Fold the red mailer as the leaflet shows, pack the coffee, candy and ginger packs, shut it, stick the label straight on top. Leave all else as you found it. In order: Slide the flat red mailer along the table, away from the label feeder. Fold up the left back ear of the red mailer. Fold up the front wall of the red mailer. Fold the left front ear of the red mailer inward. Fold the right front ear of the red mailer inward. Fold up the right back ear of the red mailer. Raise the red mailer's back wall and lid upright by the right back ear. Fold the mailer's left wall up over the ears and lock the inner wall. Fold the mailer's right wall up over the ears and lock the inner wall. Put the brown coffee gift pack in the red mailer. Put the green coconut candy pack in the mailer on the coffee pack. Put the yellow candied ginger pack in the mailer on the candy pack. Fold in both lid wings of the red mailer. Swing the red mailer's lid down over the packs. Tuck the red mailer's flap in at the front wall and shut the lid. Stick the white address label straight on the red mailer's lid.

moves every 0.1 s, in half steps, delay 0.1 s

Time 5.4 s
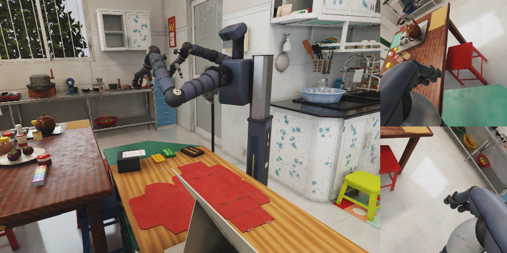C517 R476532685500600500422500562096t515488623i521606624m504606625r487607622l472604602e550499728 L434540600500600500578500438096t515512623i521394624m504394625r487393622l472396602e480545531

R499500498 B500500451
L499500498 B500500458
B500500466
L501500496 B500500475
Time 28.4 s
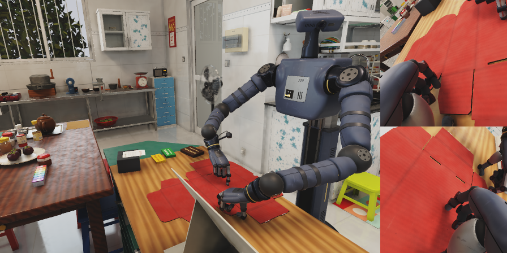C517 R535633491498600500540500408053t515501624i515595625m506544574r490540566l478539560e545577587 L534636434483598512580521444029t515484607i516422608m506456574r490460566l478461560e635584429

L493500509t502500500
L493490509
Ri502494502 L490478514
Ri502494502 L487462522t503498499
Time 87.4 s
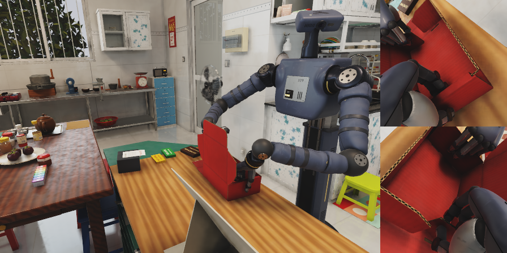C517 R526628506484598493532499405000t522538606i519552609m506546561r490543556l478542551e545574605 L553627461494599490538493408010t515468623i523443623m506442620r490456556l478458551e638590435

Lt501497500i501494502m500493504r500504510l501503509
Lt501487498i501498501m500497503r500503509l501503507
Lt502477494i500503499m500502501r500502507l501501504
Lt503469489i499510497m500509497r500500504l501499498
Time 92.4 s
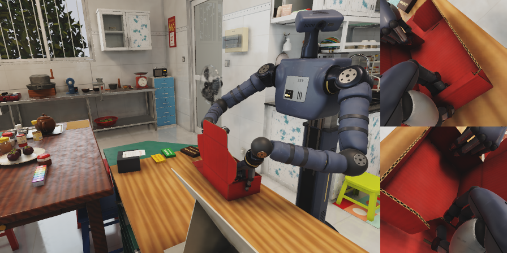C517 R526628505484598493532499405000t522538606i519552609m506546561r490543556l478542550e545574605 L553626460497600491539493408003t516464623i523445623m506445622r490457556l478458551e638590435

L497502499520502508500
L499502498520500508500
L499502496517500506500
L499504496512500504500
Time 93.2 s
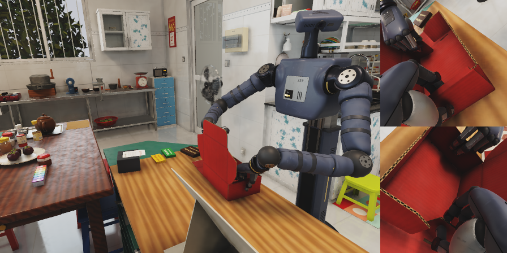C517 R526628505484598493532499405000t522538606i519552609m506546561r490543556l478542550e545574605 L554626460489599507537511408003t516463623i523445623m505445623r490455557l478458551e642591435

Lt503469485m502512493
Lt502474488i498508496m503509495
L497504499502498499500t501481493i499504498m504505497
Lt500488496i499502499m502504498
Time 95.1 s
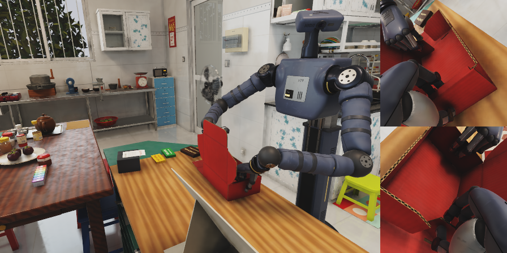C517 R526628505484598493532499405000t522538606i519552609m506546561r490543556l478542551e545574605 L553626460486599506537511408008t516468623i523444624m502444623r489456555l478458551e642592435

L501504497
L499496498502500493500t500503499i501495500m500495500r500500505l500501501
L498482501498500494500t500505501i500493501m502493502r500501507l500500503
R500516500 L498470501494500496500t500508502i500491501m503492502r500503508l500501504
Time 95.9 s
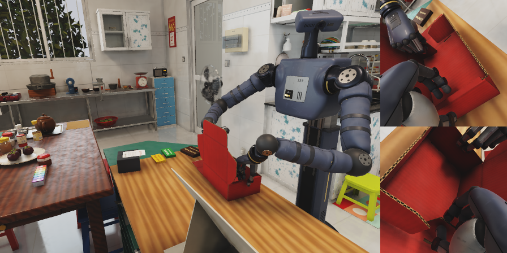C517 R526628505484599493532499405000t522538606i519552609m506546561r490543556l478542550e545574605 L553617460492600500539503408031t515476624i524430625m505430625r490458565l478461557e639589433

L497478486497500492500t500503500i500497500m500497500r500501501
L496486472501500491500t500503500i500497500m500497500r500501501l500500502
L495492463504500492500
L496494465504500492500i500498500
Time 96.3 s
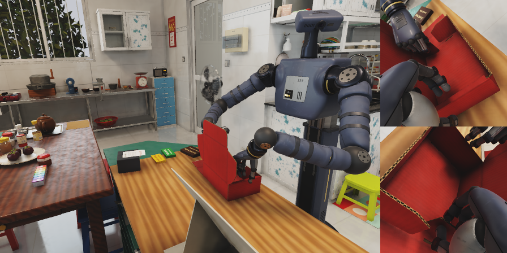C517 R526628505484599493532499405000t522538606i519552609m506546561r490543556l478542550e545574605 L553612456497600499539500408039t515480624i524426625m506426625r490460566l479461559e636586431

L496510478
L497524491501500497500
L499530498
L500526500
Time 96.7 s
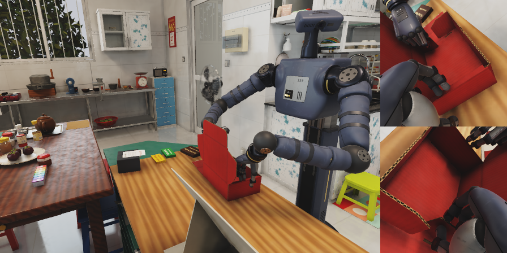C517 R526628505484598493532499405000t522538606i519552609m506546561r490543556l478542550e545574605 L553614452500600501539501408040t515481624i524425625m506426625r490460566l478461560e635584430

L499532498m500498501
L501534497
L501534496i500498502m501496502
Li500497502m501495502
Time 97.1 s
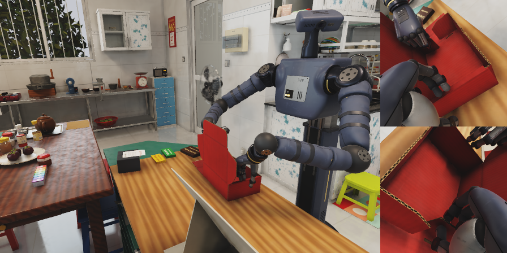C517 R526628505484598493532499405000t522538606i519552609m506546561r490543556l478542551e545574605 L553614453498600502539503408038t515481624i524427624m506428624r490460566l478461560e635585430

Lm501494502
Li499496502m501494502
Lm501493503
Li499495502m500492503
hold
L499540498m500492503
L499546498i499495502m501491503
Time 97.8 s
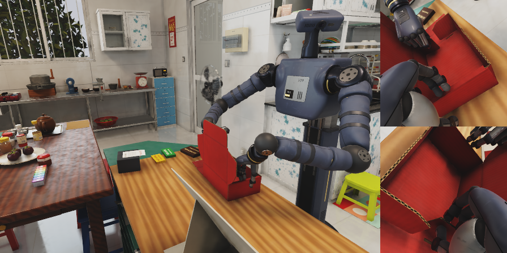C517 R526628505484598493532499405000t522538606i519552609m506546561r490543556l478542551e545574605 L553614453498600503539503408039t515481624i524426625m506427625r490460566l478461560e635585430

L499548498
L499550498i500493502m501490503
Lm501489503
Lm501488503
Li499492502m501487503
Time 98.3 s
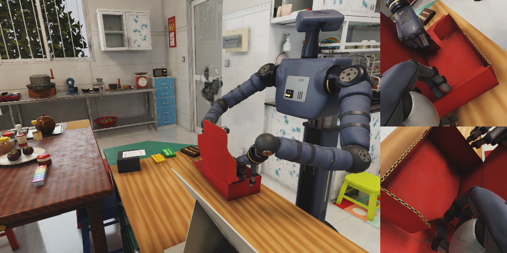C517 R526628505484598493532499405000t522538607i519552609m506546561r490543556l478542551e545574605 L553614453497600504539505408038t515481624i524427625m506428625r490460566l478461560e635585430

Li499491502
Lm501486503
Li499491502m501486503
L500548500
L500534500m501486503
L500518500t500499500
L498504501
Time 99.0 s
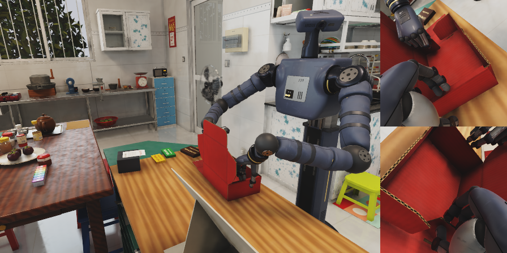C517 R526628505484598493532499405000t522538607i519552609m506546561r490543556l478542550e545574605 L553614452498600503539504408041t515481624i523425626m506425625r490460566l478461560e635585430

L497492510t500497500i501500500m501498502
L499492532494500507500t501496500i501507499m500502500
L503502548495500515500t501491499i500512498m499510498r500500497l501499498
L504522535500502511500t501487498i499511498m499511497l501499497
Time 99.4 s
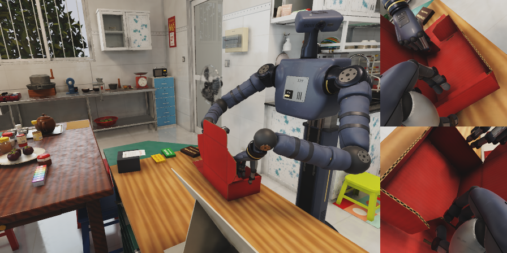C517 R526628505484598493532498405000t522538606i519552609m506546561r490543556l478542550e546574605 L553613457496600500539501408038t515478624i524426626m507423627r490460566l478461560e635585430

Rt501522484 L500534511504500505500t500497500i500505499m500507499r500500501l501500500
L498538501505500502500t499501501m500505500r500500502
L497538499505500502500t499502500m500501500l500500502
L497534499504500501500t499500500i500501500m500502500l500500501
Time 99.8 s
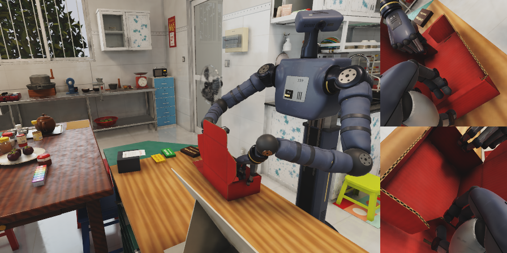C517 R526628505484598493532499405000t522538606i519552609m506546561r490543556l478542550e545574605 L554619460492600502538505408024t515472624i524434625m506432625r490460566l479461559e639588433

L499528498t500498500i500500501
L497524499503500501500t501494499i500502500m500503499r500500498l500500498
L498522501t500497500i500504500m500504500r501500500l501500500
L500516500i500502500m500501500r501500500l501500500
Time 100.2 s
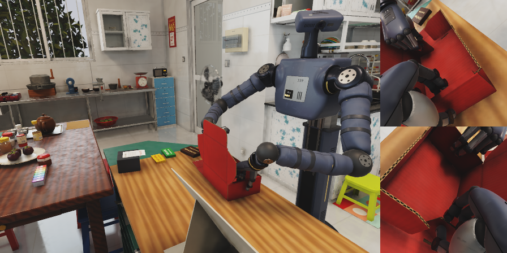C517 R526628505484598493532499405000t522538606i519552609m506546561r490543556l478542550e546574605 L553624460491599504538507408019t515469624i524434625m506434625r490460565l479461559e641590434

L499508498t500495498i500503499m500503499r500500499l500500499
Lt501488496i499505498m500505498r499500497l500500497
Lt501492498i499504499m500504499
L499508498499500498500t501491498i499503499m500503499r500500497l501499497
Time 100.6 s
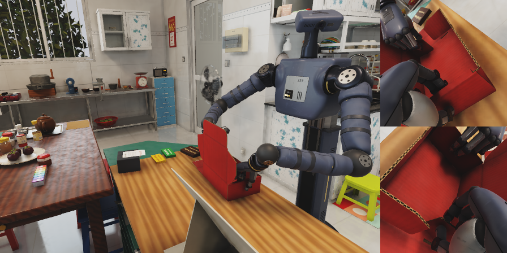C517 R526628505484598493532499405000t522538606i519552609m506546561r490543556l478542550e545574605 L553625460490599504538507408011t515465623i523440624m506439623r490460563l479461557e641590434

Li500502500m500502500r500499497
Lt501491498i500502500l501499498
Li500502500m500502500r500499497l500500498
Lt501491497i500503499m500502499l500500498
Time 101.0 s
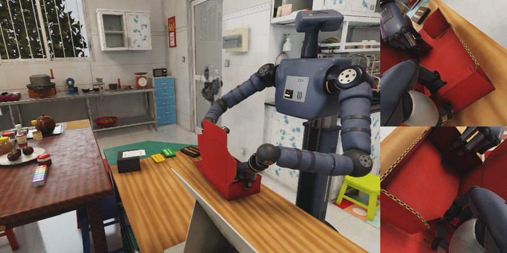C517 R526628505484598493532499405000t522538606i519552609m506546561r490543556l478542550e545574605 L553625459491599503538507408007t515463623i523442624m506441623r490459560l479460554e641590434

Lt501490497m500503499r500499497l500500498
Ll500499498
hold
Lr500499499
L499508503l500499499
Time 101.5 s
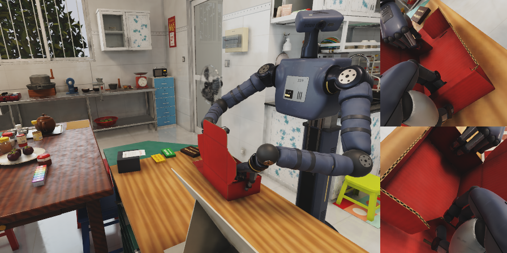C517 R526628505484598493532498405000t522538606i519552609m506546561r490543556l478542550e546574605 L554625459491600503538507408005t515463623i523442624m506442623r490458556l478459552e641590434

L499514503
L499522503
L499528503
L500534500
L500538500
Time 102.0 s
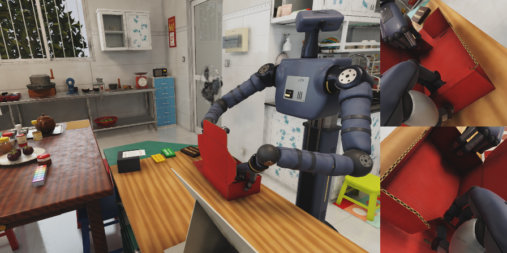C517 R526628505484598493532499405000t522538607i519552609m506546561r490543556l478542550e545574605 L553626459489599503538507408006t516463623i523443623m506442623r490456555l478458551e641590434

L500540500
hold
hold
hold
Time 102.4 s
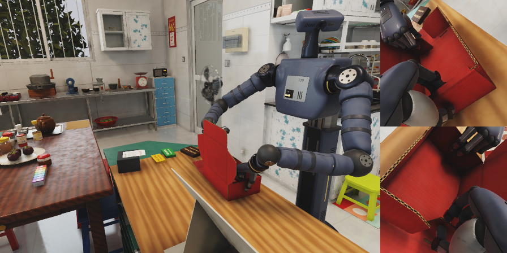C517 R526628505484598493532499405000t522538607i519552609m506546561r490543556l478542550e545574605 L553626460487599503538507408006t516465623i523443623m506443623r490457554l478458550e641591435

L502532499t501479492i499506498m499505498l500500501
L502524499t503471486i498510496m499510495
L502518499t502475490i499508498m499507497
L502512499t501483494i499504499m500504498
L502506499t500495498i500501499m500501499r500500501
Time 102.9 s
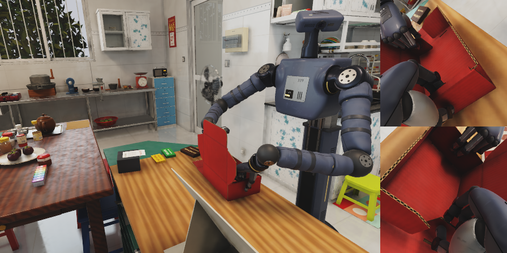C517 R526628505484598493532499405000t522538607i519552609m506546561r490543556l478542550e545574605 L553626460488599502538507408004t516464623i523445623m506444623r490457554l478458551e641591434

L500498500t501500500i500501499m500501500r500500499
L500482500501500496500t501502500i500499500m500499500r500500499
L500466500t501500500i500501500m500501500
L499458498499500498500t500500499i500499499m500499499
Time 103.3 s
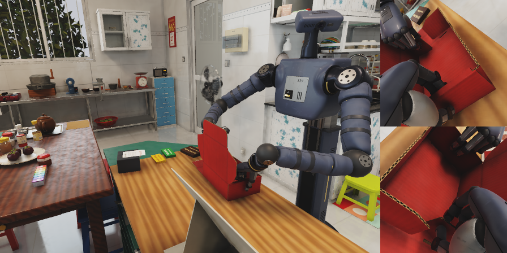C517 R526628505484598493532498405000t522538606i519552609m506546561r490543556l478542550e546574605 L553624460491600503538506408008t516466624i523443623m506443623r490456554l478458551e641590434

L497458499497500497500t500502500i500498499m500498499
L497458497t499509500i500490500m500490500r500503503l500500501
L499462498497496499500t499507500i500491501m501491501r500502506l501502505
L504476501500484500500t499509500i500490502m501489502l501501503
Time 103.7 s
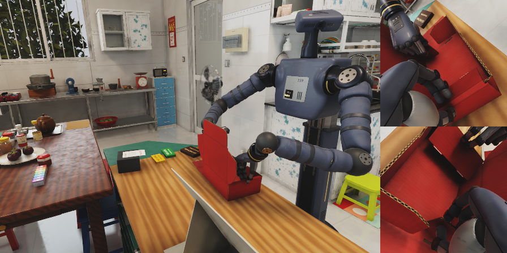C517 R526628505484598493532499405000t522538607i519552609m506546561r490543556l478542550e546574605 L554615460492600501538504408016t516470624i523439623m506439623r490457555l478458551e639587432

L507494502504470499500m500495501r500501507l501502505e528516507
L511502502504462499500t500505501i501495501m500495501r500501505l501501504
L511504502504460501500t500504501i501494501m500496501r500501505
L511502502504462501500i501493500r500500502l500500502
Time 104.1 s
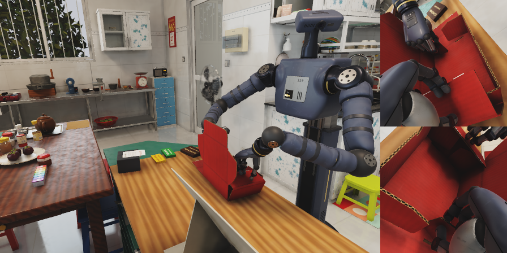C517 R526628505484598493532499405000t522538607i519552609m506546561r490543556l478542550e546574605 L555612460492600501555505417034t515478624i523429625m506429625r490460563l479460557e643589432

L511502502504462501500t500503500i500494500m500497500r500500502l500500501
L511502502502462499500i500495500m500497500
L511502502504462499500t500503500i500498500m500497500
L510502503504462501500t500503500i500498500m500497500
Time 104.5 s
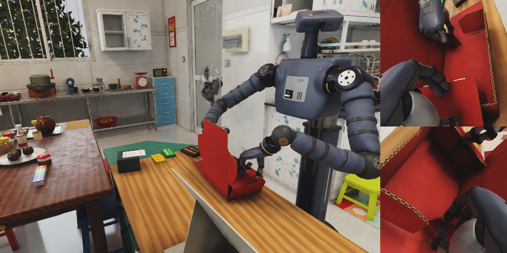C517 R526628505484598493532498405000t522538607i519552609m506546561r490543556l478542550e546574605 L558611461491600501577507436044t515482625i524422625m506424625r490460566l479461559e652593434

L510502503504462501500t500504500i500498500m500496500e529522528
L510502503502462499500e524522532
L509502501502462499500t501504500i500497500m500497500e522520532
L509502501504462501500m500498500
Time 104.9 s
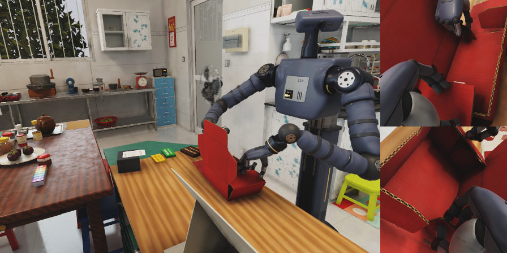C517 R526628505484598493532498405000t522538607i519552609m506546561r490543556l478542550e546574606 L561611462491600502592509461051t514486625i524420625m506420625r490460566l479461559e658597440

L507502502504462501500t500504500i500497500m500497500
L505502502503466501500t500504500i500496500m500496500
L506504504501470502500
L507504506499472503500t500504500i500496500m500495500
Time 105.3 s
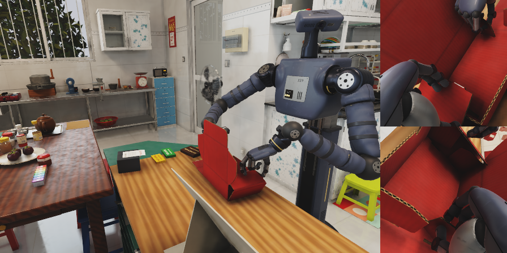C517 R526628505484598493532498405000t522538607i519552609m506546561r490543556l478542550e546574605 L563611462489599502599511488058t515490625i524417625m506417625r490460566l479461559e662601447

L505504509499474504500t500504500i500496500
L503504509499476504500t500505500i500494500m500495500
L502506510499476504500
L500508511499474504500t500505500i500495500m500495500
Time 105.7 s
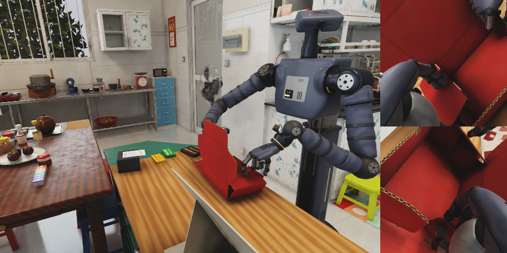C517 R526628505484598493532499405000t522538607i519552609m506546561r490543556l478542550e546574605 L564612464486599499599514508068t515494625i524412625m506412625r490460566l479461559e665604455

L498510511498474507500t500504500
L495520510496476512500i500497500
L494528507494478519500t500501500i499500500m500501500
L494524502495486515500t500494501i500504501m500504500r500500499
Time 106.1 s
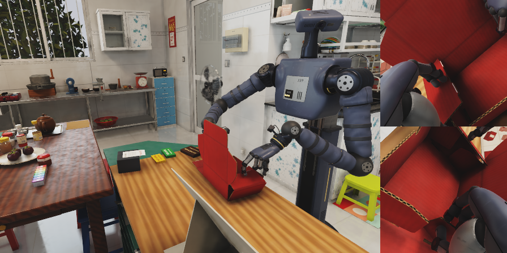C517 R526628505484598493532498405000t522538607i519552609m506546561r490543556l478542550e546574605 L564613466480598495594521526077t515499625i524406625m507407625r490460566l479461559e668607466

L493514498496496508500t501490501i500506501m500505500r500500498l500500498
L492508496499500503500t501489501r500500497
L492504496499502503500t501491500i500505500m500503500l500500498
L493504498499502504500t500492500i500504500m500503500r499499498l500500498
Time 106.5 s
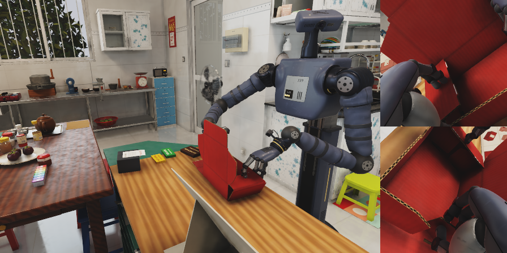C517 R526628505484598493532499405000t522538607i519552609m506546561r490543556l478542550e546574605 L563616466473596491591529531068t515494625i524410626m506411625r491460564l479461558e672608471

L495506498t500491499i500505499m500504499
L497512497t501490499i500506499m500506499r500499498
L497518497t501489498i499507499m500507499l501499499
L497522499500500500500t501488498i499509499m500508499r500500498l501499498
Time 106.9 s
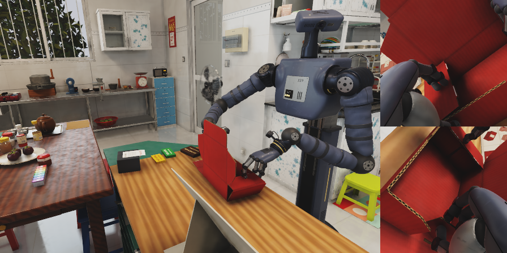C517 R526628505484598493532499405000t522538607i519552609m506546561r490543556l478542550e546574605 L563617466470595491590531530056t514487625i524416625m506416625r490459562l478461556e673608470

L497528499t501487499m500509500r500499497
L497530499t501490499i500508500m500508500l500500498
L497532497t501493500i500506500m500506500r500499497l500499498
Lt501496500i500505500m500505500
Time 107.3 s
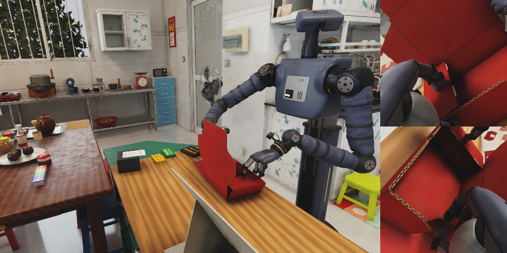C517 R526628505484598493532499405000t522538607i519552609m506546561r490543556l478542551e545574605 L562617466468594490589534530054t514486624i523417625m506416625r490458559l479460554e675607471

Lt501497500i500504500
Lt501498500i500503500m500504500r500500501l500500501
Lt501499501m500503501r500501502l500501502
Lt501499500i500502500r500501503l500501503
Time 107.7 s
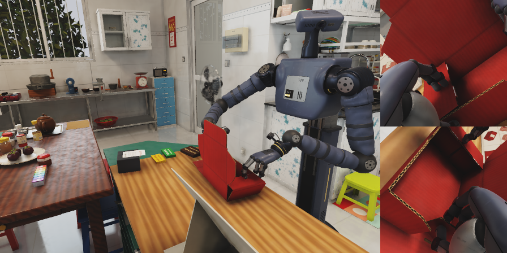C517 R526628505484598493532499405000t522538607i519552609m506546561r490543556l478542551e545574605 L562618466467594490589535530056t514488624i523417625m506416624r490458558l478459553e675607471

Lt501499500i500502501r500501503
L497528499m500502501
L495520498502506489500t501500500i500501501m500501501r500500502l501500502
L493514498502512487500t500501500i500499500m500500501r500500502l500500502
